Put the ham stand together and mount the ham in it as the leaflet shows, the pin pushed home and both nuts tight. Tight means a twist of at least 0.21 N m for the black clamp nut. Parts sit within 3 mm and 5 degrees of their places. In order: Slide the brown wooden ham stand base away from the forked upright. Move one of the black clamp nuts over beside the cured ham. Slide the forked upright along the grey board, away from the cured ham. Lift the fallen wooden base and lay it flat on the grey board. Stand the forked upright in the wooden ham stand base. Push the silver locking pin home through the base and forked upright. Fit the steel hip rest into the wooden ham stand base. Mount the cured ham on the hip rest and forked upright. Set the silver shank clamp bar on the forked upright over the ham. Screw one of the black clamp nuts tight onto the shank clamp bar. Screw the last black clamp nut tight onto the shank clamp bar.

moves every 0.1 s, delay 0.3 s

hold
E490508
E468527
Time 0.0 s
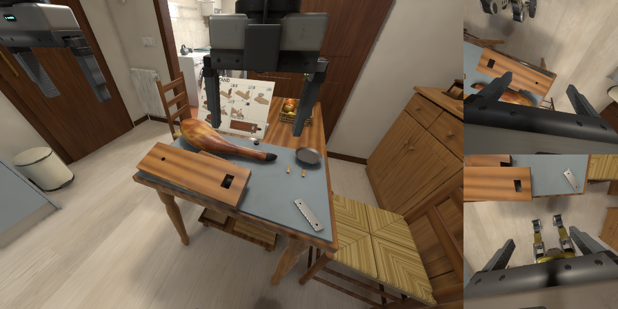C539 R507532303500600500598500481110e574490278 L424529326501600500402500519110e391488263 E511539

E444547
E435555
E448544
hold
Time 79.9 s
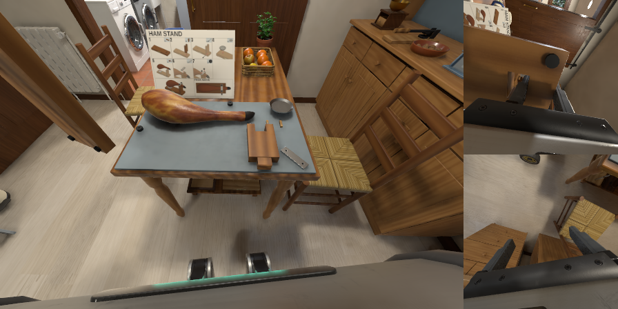C553 R640566279500600500448500586110e624530211 L392491334539501592500400501044e370533225 E495553

hold
Le500503503
Le501511508
Le502516513
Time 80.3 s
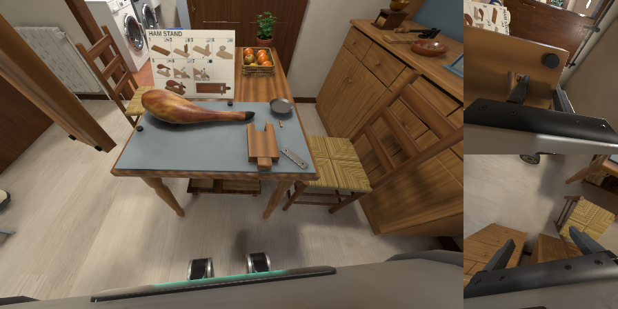C553 R640566279500600500448500586110e624530211 L392491333540500592500400500044e370535225 E495553

Le503519516
Le505523521
Le507524524
Le509524527
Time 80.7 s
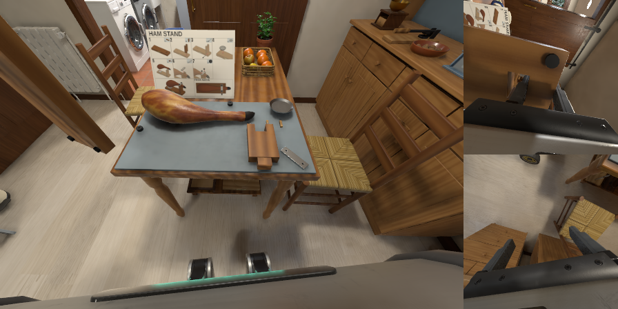C553 R640566279500600500448500586110e624530211 L392491333540501592500400501044e370538228 E495553

Le512525531
Le514523532
Le516520533
Le518518534
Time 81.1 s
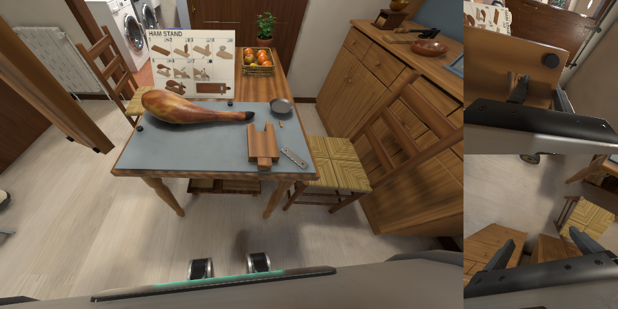C553 R640566279500600500448500586110e624530211 L392491333540501592501400501044e373547238 E495553

L502495499e517513530
Le511508518
hold
hold
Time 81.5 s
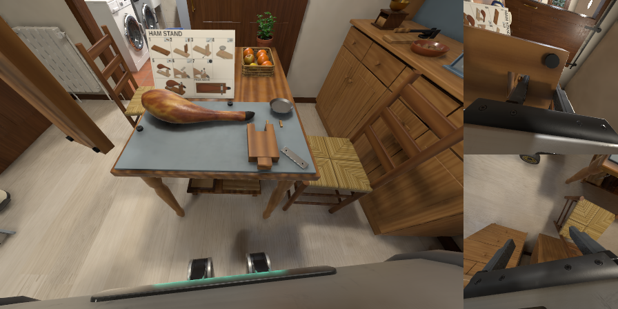C553 R640566279500600500448500586110e624530211 L392491333540501592500400501044e379555252 E495553

hold
L500500504501498500500
L499504510501495500500
L497511520501492501500
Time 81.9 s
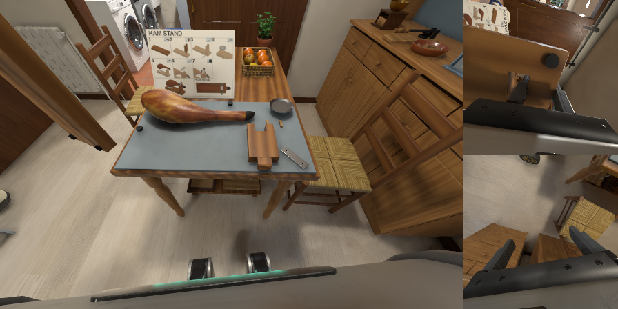C553 R640566279500600500448500586110e624530211 L392490333540499592500400500044e381557256 E495553

L495517528501489502500
L494520533501487502500
L493521535501486502500
L493522534500485502500e512510510
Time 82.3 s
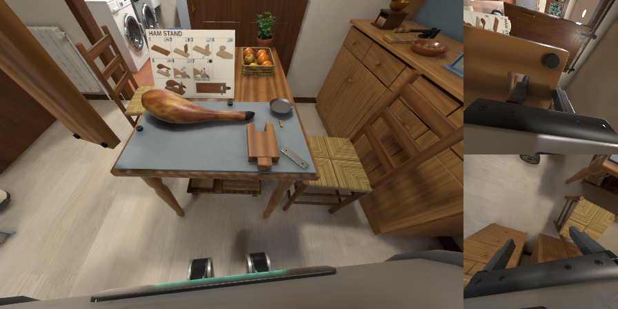C553 R640566279500600500448500586110e624530211 L390495340531500595501400499044e382559256 E495553

L493521532500486502500e513510511
L496517526500489502500e511508510
L500514518500492502500e510507507
L504510508500496502500e507507502
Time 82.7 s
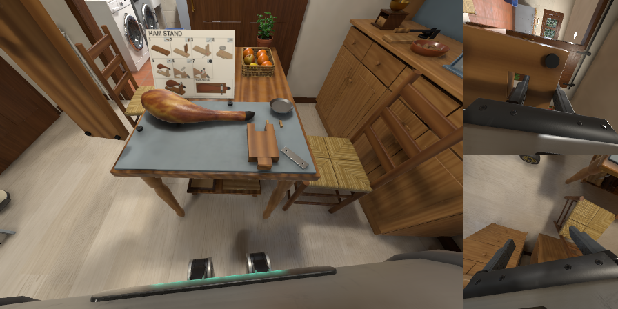C553 R640566279500600500448500586110e624530211 L387507356510499599505400499044e387565259 E495553

L506507500501499502500e504507498
L506505497501500502500
L506505498500500503500
L506502499
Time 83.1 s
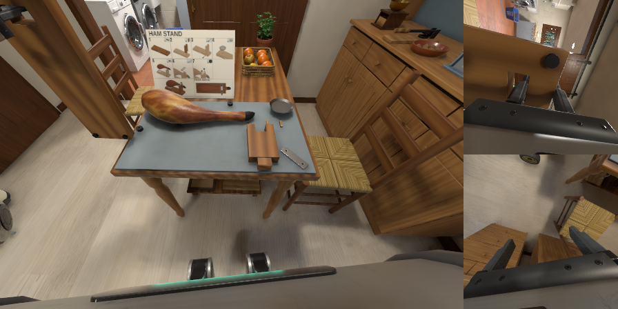C553 R640566279500600500448500586110e624530211 L387515363500500600507400500044e392569262 E495553

L505500499502500503500
L510497499502500503500
L516496498501500505500
L525495498501500507500
